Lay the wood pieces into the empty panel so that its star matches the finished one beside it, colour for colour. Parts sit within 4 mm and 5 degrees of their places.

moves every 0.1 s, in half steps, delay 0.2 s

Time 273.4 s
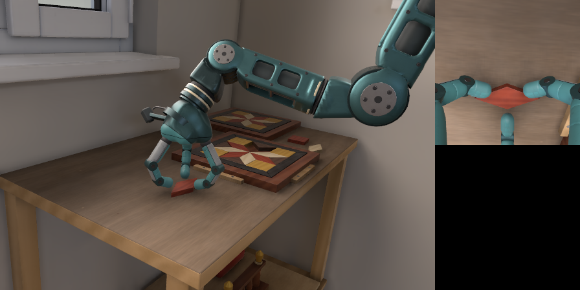C517 R487576418500600500585500552047t500468637i527516637m472516636e564524407

hold
Ri501500500
hold
Rt500502500i497498500m502499500
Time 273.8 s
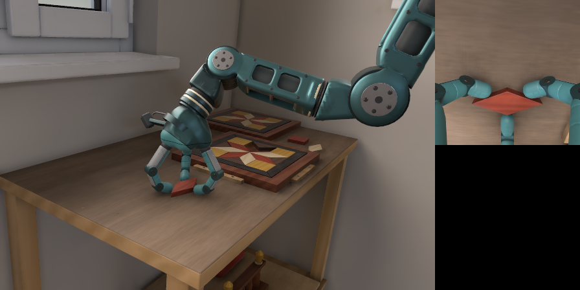C517 R487578418500600500585500552047t500468636i527516637m472516636e565524407

Rt500508500i495497500m507496500
Rt500510500m509495500
Rt500506500i495497500m504497500
Rt500500499i498499499m502499499
Ri497498498m502499498
hold
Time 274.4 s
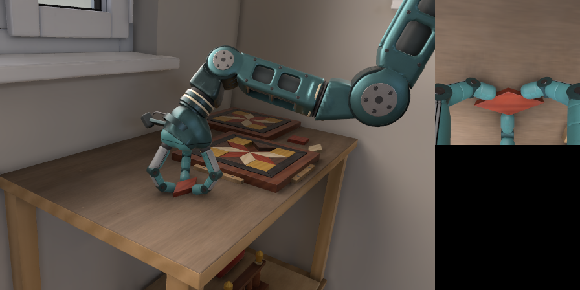C517 R487578418500600500585501552037t500475637i525514638m476514638e565524407

hold
hold
hold
hold
